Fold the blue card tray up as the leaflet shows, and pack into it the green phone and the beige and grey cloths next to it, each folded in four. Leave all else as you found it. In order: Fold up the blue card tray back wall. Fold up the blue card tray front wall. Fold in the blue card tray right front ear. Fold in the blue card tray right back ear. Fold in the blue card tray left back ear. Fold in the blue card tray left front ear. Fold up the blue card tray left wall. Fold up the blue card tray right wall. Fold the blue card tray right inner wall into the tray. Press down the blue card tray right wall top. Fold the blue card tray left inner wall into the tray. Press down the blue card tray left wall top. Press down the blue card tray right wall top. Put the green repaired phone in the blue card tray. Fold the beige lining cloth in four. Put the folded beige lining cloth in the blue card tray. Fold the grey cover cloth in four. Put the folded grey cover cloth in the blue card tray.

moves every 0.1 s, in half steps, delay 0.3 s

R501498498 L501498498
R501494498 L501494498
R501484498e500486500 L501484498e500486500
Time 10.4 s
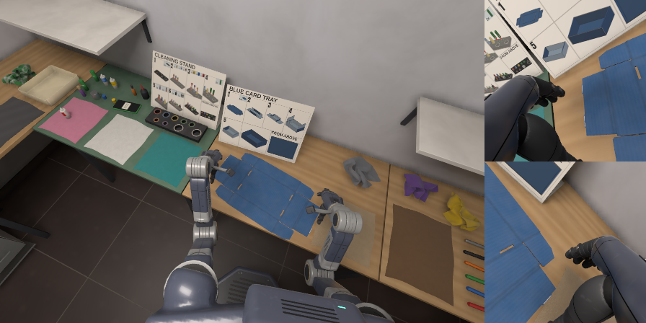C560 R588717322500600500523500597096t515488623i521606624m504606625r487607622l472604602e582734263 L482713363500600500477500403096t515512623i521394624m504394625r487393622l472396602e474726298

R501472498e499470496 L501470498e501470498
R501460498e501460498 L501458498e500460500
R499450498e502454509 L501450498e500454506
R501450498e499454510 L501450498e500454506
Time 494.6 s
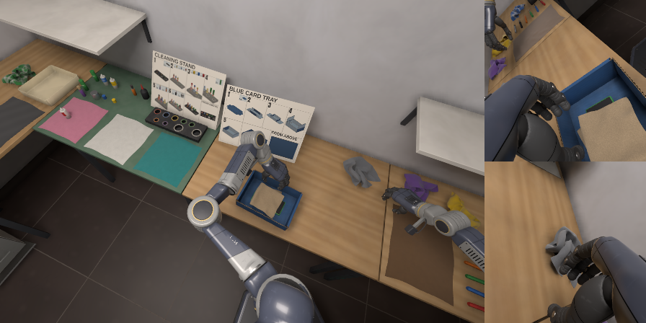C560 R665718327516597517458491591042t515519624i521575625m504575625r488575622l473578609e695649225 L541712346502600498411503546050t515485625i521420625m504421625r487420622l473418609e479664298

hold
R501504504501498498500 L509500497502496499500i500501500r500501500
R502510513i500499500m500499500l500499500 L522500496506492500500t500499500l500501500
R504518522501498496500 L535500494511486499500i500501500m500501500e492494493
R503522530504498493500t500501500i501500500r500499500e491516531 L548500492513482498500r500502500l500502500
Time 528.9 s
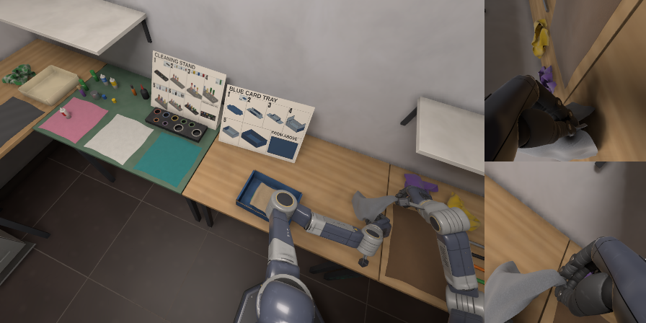C560 R658699322501600510538491592000t515544623i521557626m504554625r488550622l473553610e680697238 L640728310512575565402498520000t514455625i519448626m503451626r487453622l472451610e535683313

R495494488 L480486496498516512500i494514494e489448509
R497498495501500502500 L492494498t500474489i492513495m502507496
L498498499499500502500
hold
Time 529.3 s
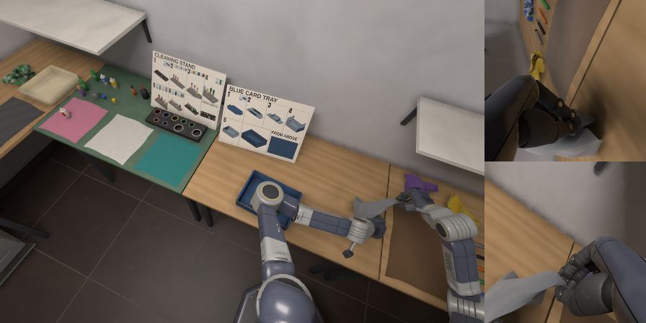C560 R657697319495599513538490592000t515543623i521557626m504554625r488550622l473553609e681698236 L634723308520578559409493540000t518456625i527450626m503452626r487453622l472451610e528673315

Li498516493
R499498498
hold
hold
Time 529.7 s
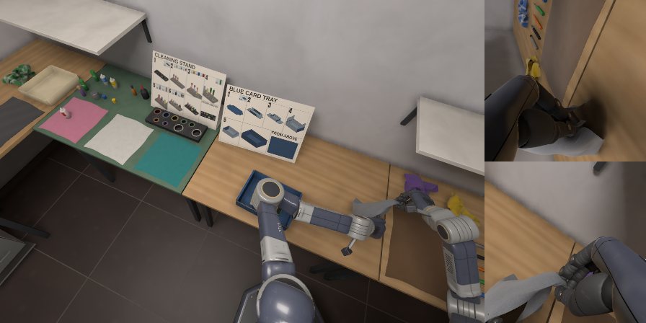C560 R656697319494599513538490592000t515543623i521557626m504554625r488550622l473553610e681698235 L633723308520579558410491542000t514455625i519448626m504453626r487453622l472451610e527671316

hold
hold
hold
hold
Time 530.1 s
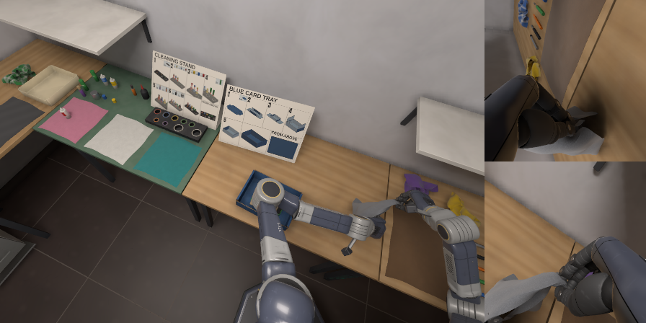C560 R656697318494599513538490592000t515543623i521557626m504554625r488550622l473553610e681698235 L633723308519579558410491542000t514456625i519447626m504453626r487453622l472451610e527671316

hold
hold
hold
hold
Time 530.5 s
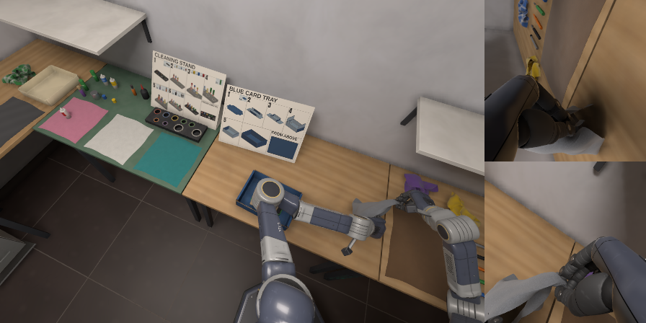C560 R656697319494599513538490592000t515543623i521557626m504554625r488550622l473553610e681698235 L633723308519579558410491542000t514456625i519447626m504453626r487453622l472451610e527671316

hold
hold
hold
hold
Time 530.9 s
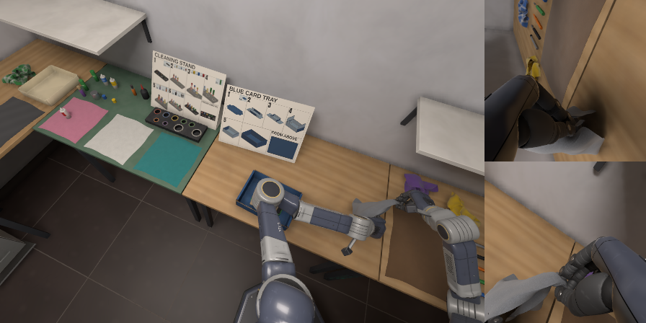C560 R656697319494599513538490592000t515543623i521557626m504554625r488550622l473553610e681698235 L633723308519579558410491542000t514456625i519447626m504453626r487453622l472451610e527671316

hold
hold
R495496490501500502500 L482488497499512510500
R491492483505498506500 L466476496500522521500
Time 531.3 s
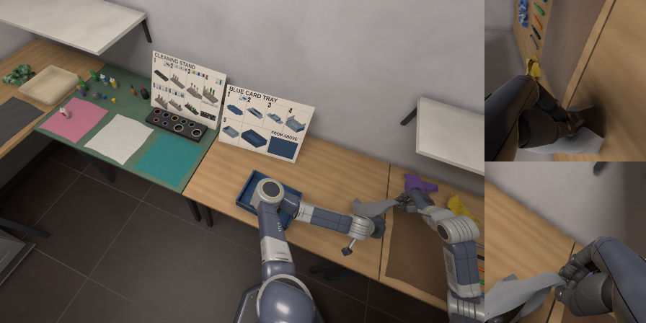C560 R656697319494599513538490592000t515543623i521557626m504554625r488550622l473553609e681698235 L633723308519579558410491542000t514456625i519447626m504453626r487453622l472451610e527671316

R487490479507498506500 L463470497501526523500
R487490479507498506500 L465470498499528523500
R487490479504498507500 L465468500499528525500
R487490479504498507500 L466466500499528525500
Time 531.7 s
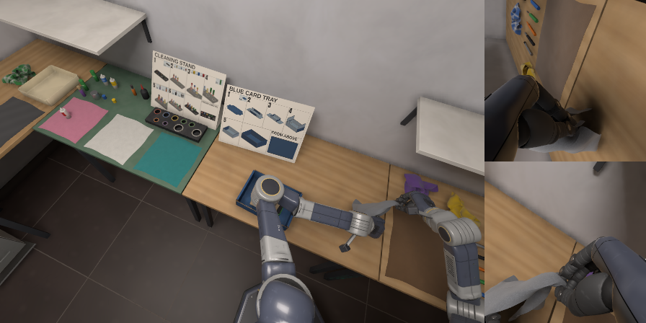C560 R655696316491598515537489592000t515543623i521557626m504554625r488550622l473553610e681700233 L629719308518580557416482552000t514456625i519447626m504453626r487453622l472451610e525661316

R485490479504498507500 L467464498499528525500
R484490476505498506500 L468462497499528525500
R480490475507498504500 L470462497501526525500
R478492475508500500500 L470464497501526525500
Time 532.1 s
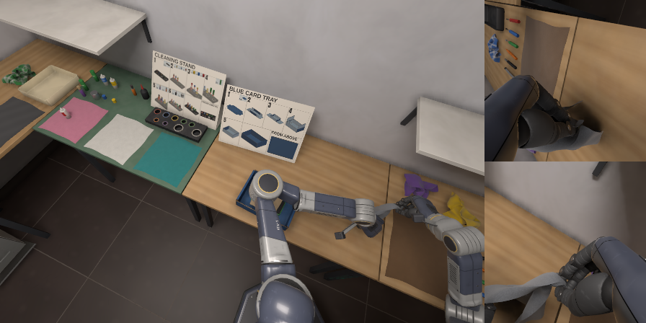C560 R653694313487597519537487592000t515543623i521557626m504554625r488550622l473553610e680702231 L622713308515583553431470566000t514456625i519447626m504452626r487453622l472451610e523655316

R479492473509504497500 L471464498501528525500
R477492472510504495500 L471462498499528525500e520472496
R476492470511504493500 L472460496499526525500e523468494
R474492467511506493500e498506491 L476458497501526523500e527470494
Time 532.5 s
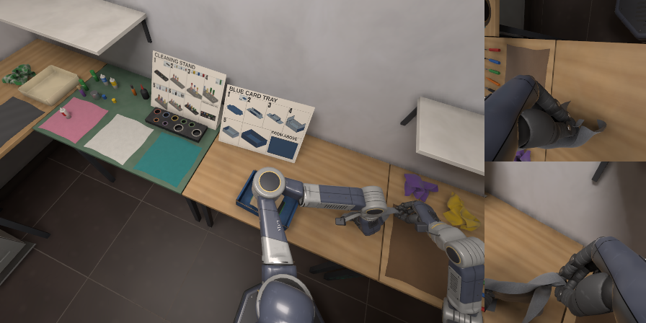C560 R649693308484596523536484592000t515543623i521557626m504554625r488550622l473553609e679705229 L615705308510586550453460579000t514456625i518448626m504452626r487453622l472451610e525650315

R476494470511506493500e498508491 L480460498502524521500e527476494
R479498473510504495500e496510493 L482466497500522521500e525480493
R484498478507502496500e495508494 L484474497499516516500
R488496486 L490482499501510511500
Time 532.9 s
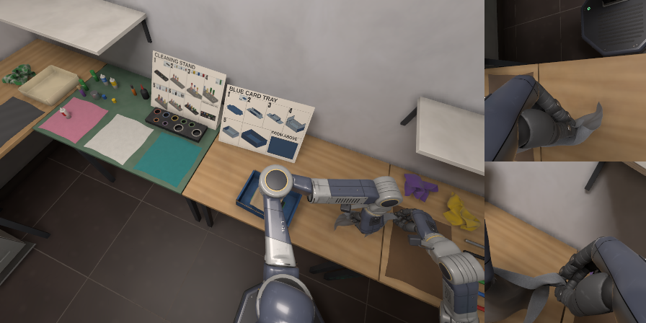C560 R643691301490594533539473588000t515543623i521557626m504554625r488550622l473553610e678708226 L608695307505587549482453586000t514457625i518448626m504451626r487453622l472451610e531642314

R492498493501500498500 L494490500
hold
L498498499500500500500
hold
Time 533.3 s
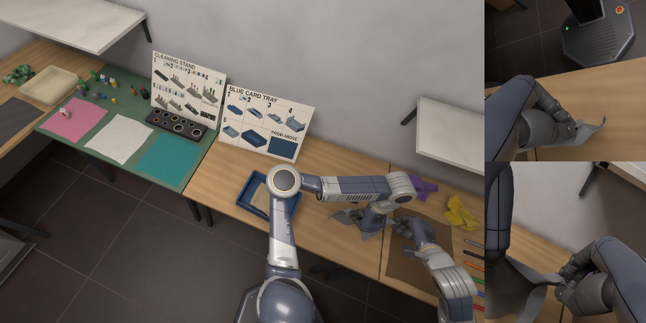C560 R640690297493592538540468586000t515543623i521557626m504554625r488550622l473553609e677709226 L606690307501588548496452588000t514457625i518448626m504451626r487453622l472451610e533639313

hold
L499500498
hold
hold
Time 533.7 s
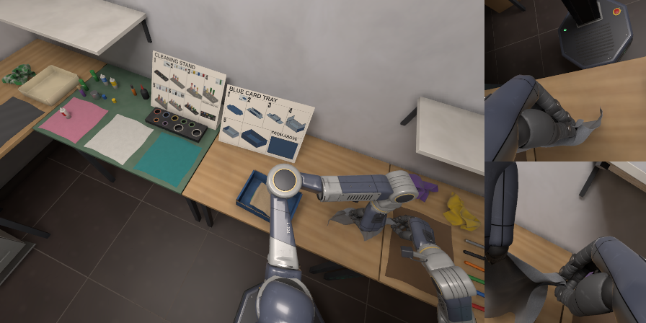C560 R640691297494593537540468586000t515543623i521557626m504554625r488550622l473553609e677709226 L606690307501588548497452588000t514457625i518448626m504451626r487453622l472451610e533639313

hold
hold
hold
hold
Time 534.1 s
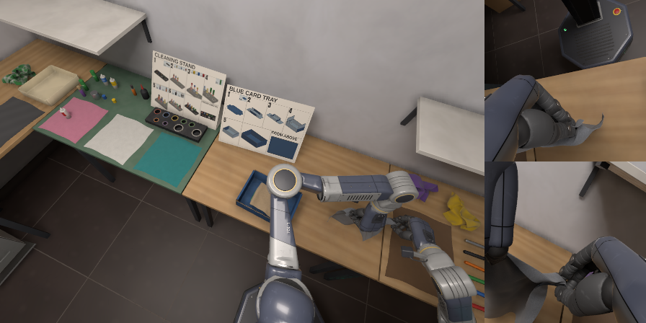C560 R640691297494593537540468586000t515543623i521557626m504554625r488550622l473553609e677709226 L606690307501588548497452588000t514457625i518448626m504451626r487453622l472451610e533639313

hold
hold
hold
hold
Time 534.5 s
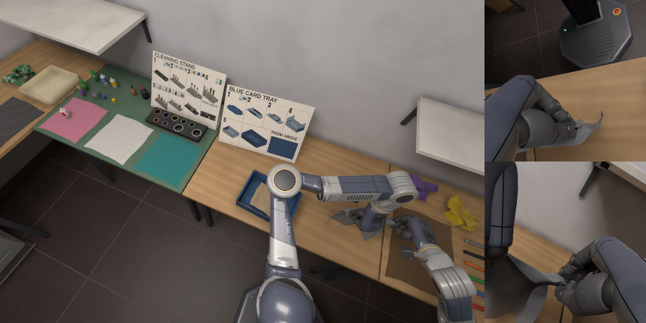C560 R640691297494593537540468586000t515543623i521557626m504554625r488550622l473553609e677709226 L606690307501588548497452588000t514457625i518448626m504451626r487453622l472451610e533639313

hold
hold
hold
hold
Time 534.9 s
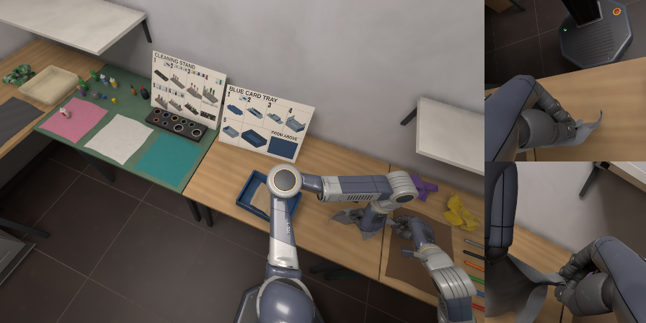C560 R640691297494593537540468586000t515543623i521557626m504554625r488550622l473553610e677709226 L606690307501588548497452588000t514457625i518448626m504451626r487453622l472451610e533639313

hold
R499498498
R499498498502496499500t501506498 Lt504472488
R499498498502490494500 L496498499i501517493m501509495
R499498496502482492500
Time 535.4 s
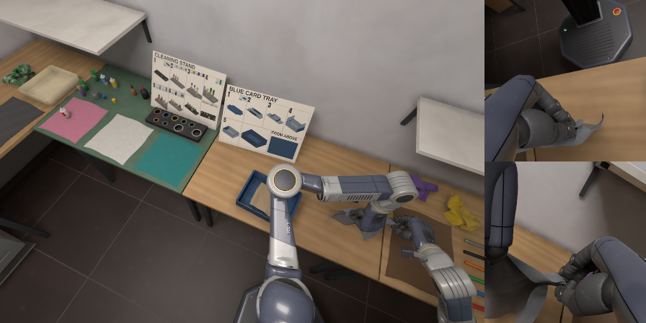C560 R640691297494593537540468586000t515543623i521557626m504554625r488550622l473553609e677709226 L606690307501588548497452588000t514457625i518448626m504451626r487453622l472451610e533639313

R501498496503476490500 L494498498
R501498496502472488500 L495498496
R502498494502470488500 L493500496
R502498494503468489500 L492500498
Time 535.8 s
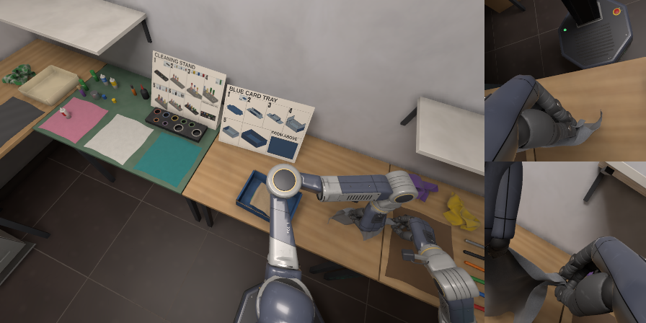C560 R641690297494592538529465589000t515543623i521557626m504554625r488550622l473553609e678711221 L605690307501588548497452588000t515457626i521449626m504451627r487453622l472451610e533639313

R502498494503468489500 L492498498
R501498496502472488500 L494498498
R501500496501474490500t501507497i499492497m501498499 L494498498
R501500496502480492500t501506498i499493498e507496483
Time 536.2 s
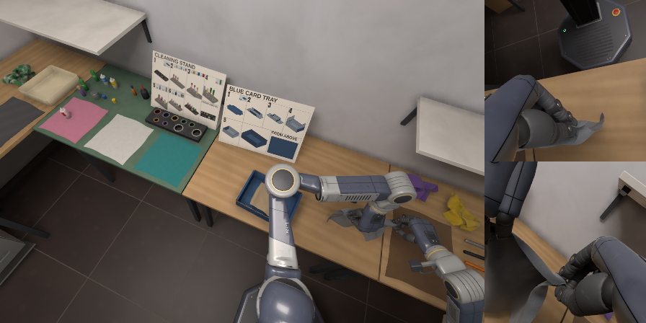C560 R641690296494592538504462592000t515543623i521557626m504554625r488550622l473553609e679712215 L604690307501588548497452588000t515457626i521449626m504451627r487453622l472451610e532640313

R501500498502488494500t501508497i499492497 L496500499
Rt501506498i500493498
R499498498500498500500
hold
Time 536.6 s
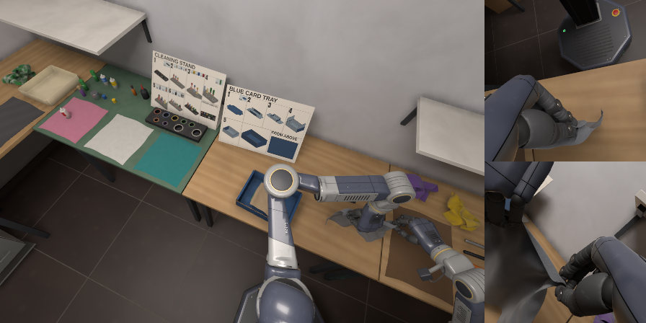C560 R642690296494592538487461591000t515544623i521557626m504554625r488550622l473553609e680711212 L603690307501588548497452588000t515457626i521449626m504451627r487453622l472451610e531640313

hold
R498500499l500499500
hold
hold
